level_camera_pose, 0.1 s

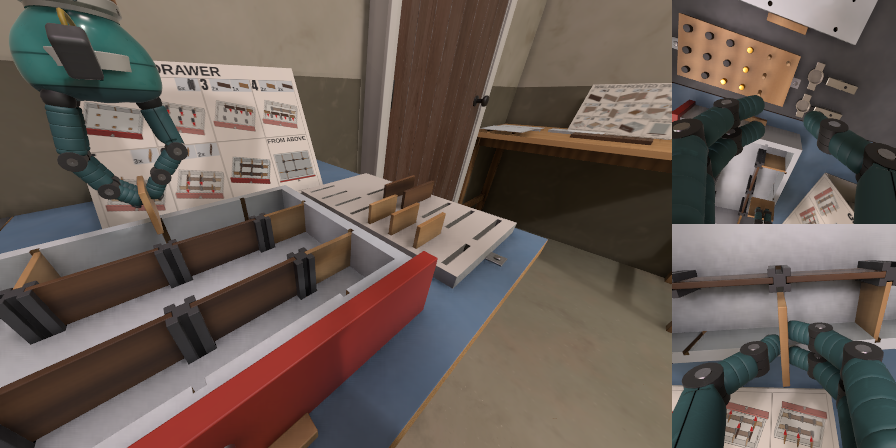R -218 92 239, -4 100 -2, -78 -5 -63, 0, tips 0 -9 145, 12 8 146, -12 8 146. L -460 -45 -29, 1 100 0, -81 0 58, 31, tips 0 25 145, 12 -23 147, -12 -23 147. Base. Head -30 30. Camera 190, 0 50 87, 100 0 0
R446523310496600498422495437000t500500500i500500500m500500500 L385489243501600500419500558031t500500500i500500500m500500500 B500500500 E500500

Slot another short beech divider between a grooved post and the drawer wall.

R446524310t500521488i500482491m500483492 Lt500501500i500499500m500499500
